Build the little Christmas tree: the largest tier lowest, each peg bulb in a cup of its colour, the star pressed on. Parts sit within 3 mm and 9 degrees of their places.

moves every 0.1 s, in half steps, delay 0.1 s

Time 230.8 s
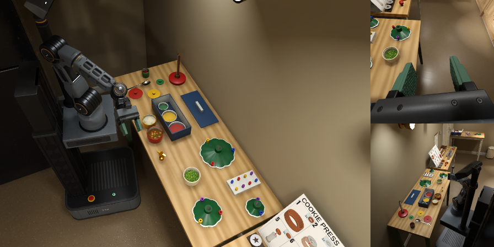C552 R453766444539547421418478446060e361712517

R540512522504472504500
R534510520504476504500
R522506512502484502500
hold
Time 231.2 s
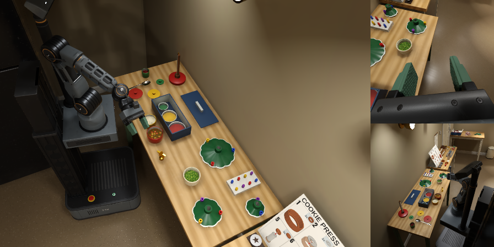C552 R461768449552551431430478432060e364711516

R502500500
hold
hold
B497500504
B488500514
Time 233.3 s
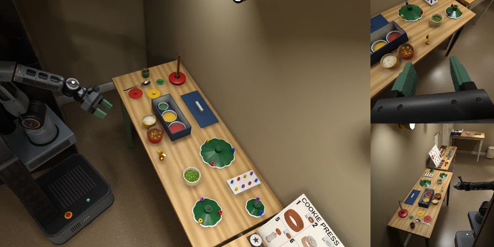C552 R419768474581551470479478405060e301711479

B500499479
R499498497 B500499470
B500499461
B500499453
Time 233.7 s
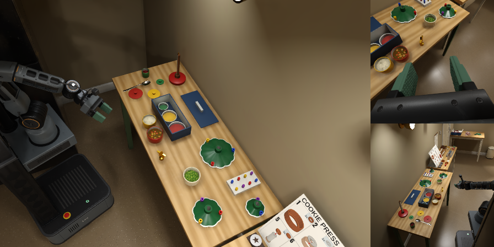C552 R419768467579551465473478406060e301711479

R501500498 B500499445
B500499439
B500499432
R500500500 B500499428
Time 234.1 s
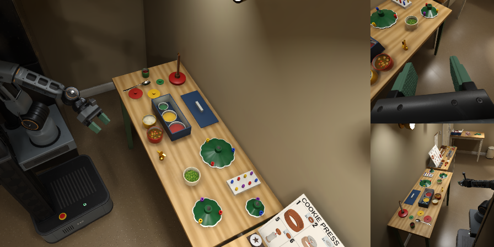C552 R417768450572551453458478412060e303711481

R498500499 B499499422
B499499419
B499499415
B500499413
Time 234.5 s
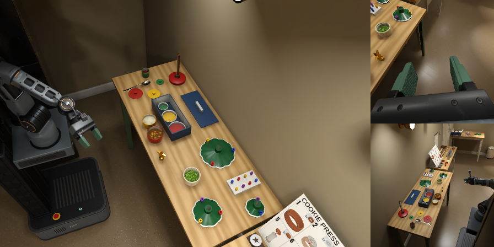C552 R409768427560551438439478424060e305711483

B499499413
B499499413
B499499414
B499499416
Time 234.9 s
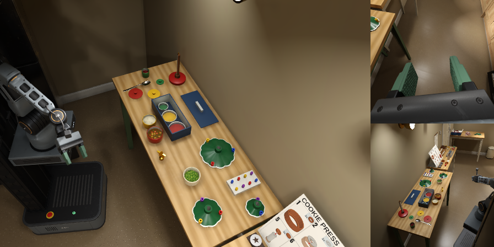C552 R395768405543551425422478441060e308711485

B499499420
B499499424
B499499428
B499499435
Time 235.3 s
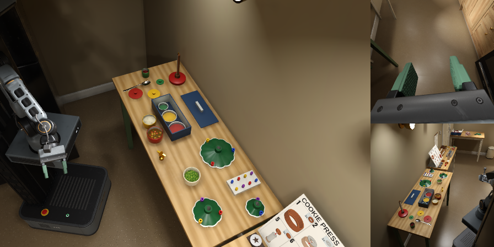C552 R378768388524551417411478460060e312711486

B499499440
B499499448
B499499457
B499499465
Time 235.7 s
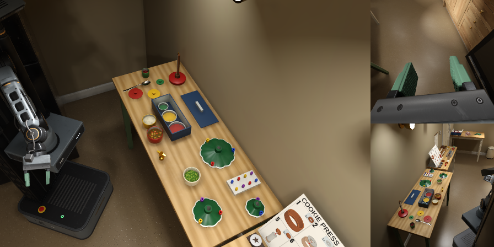C552 R364768378511551414406478475060e314711486

R503500501 B499499473
B499499482
B499499491
B502499501
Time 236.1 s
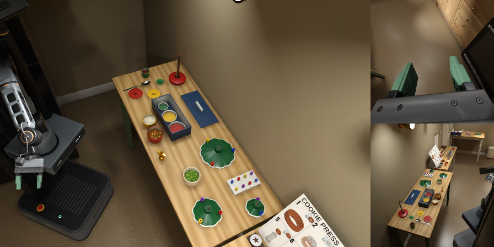C552 R357768375504551414404478482060e315711486

B509499512
B519499527
R504502499 B528500545
B536501562
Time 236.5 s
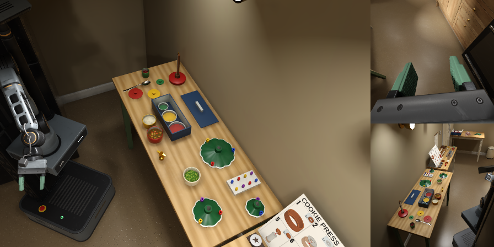C552 R363768374506551414404478480060e319711484

R503500501 B543503574
R503500501 B549504582
B555505587
R503500501 B559506589
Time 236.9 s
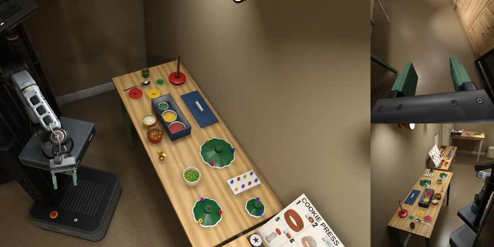C552 R397768378521551416409478464060e332711479

B563507593
R503500501 B563508593
B564508590
B562508584
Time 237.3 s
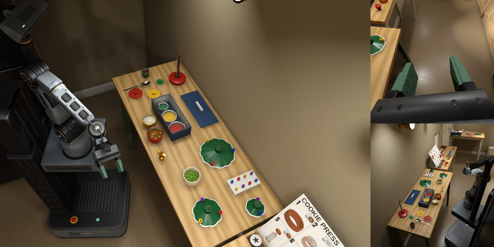C552 R443768395541551424421478442060e354711476

B560507577
B555506570
B549505560
B543505553
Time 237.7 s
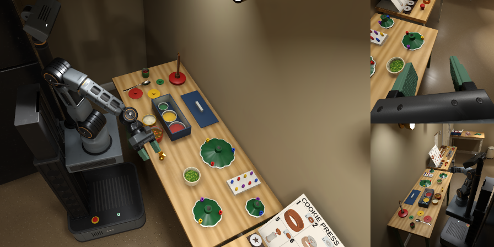C552 R479768419557551435436478426060e375711478

R498500498 B534504541
B526503529
B517503516
R498498498 B509503507
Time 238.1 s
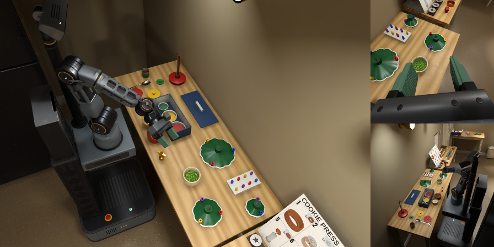C552 R497768435564551443445478419060e388711482

hold
hold
hold
hold
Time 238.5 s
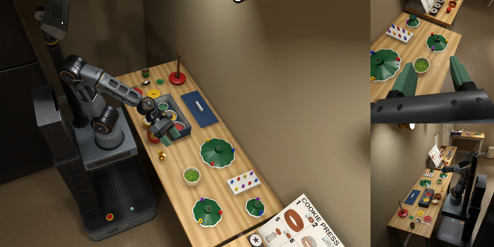C552 R498768436564551443445478419060e390711484

R513510507502492502500 B500500500
R530520512501482506500
R543532518502476509500
R551538522504472509500
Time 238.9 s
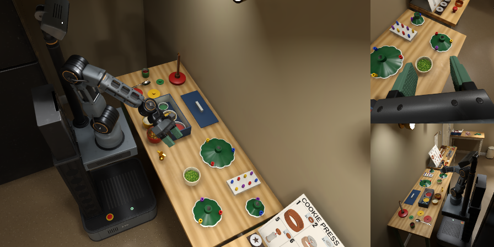C552 R502771437567553448453477415060e392711483

R554542526504466509500
R558542527506464509500
R556544529509464508500
R556544529509464506500
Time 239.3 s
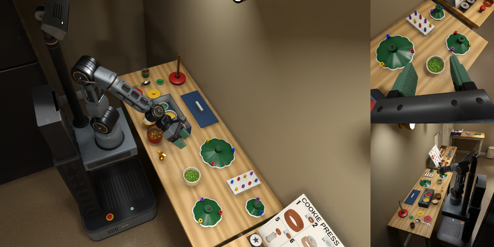C552 R513779443574559467476478406060e404708480

R555544531509464506500
R555542531509464506500
R555542531509464504500
R554542528509464504500
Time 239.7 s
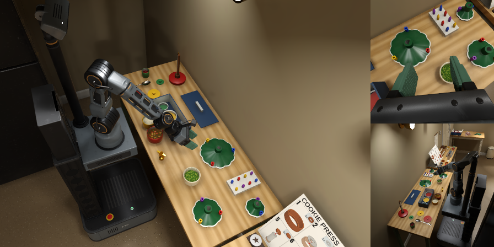C552 R525788449576564491502483401060e419708476

R553542530510464502500
R553542530512464502500
R551542530512464500500
R552540528513464498500
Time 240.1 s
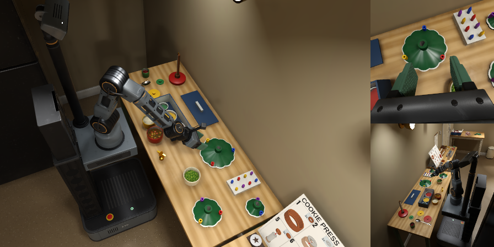C552 R536797455574565515527491404060e435712470

R549540530513466496500
R549540530513466496500
R547538529511466494500
R548536527511464494500
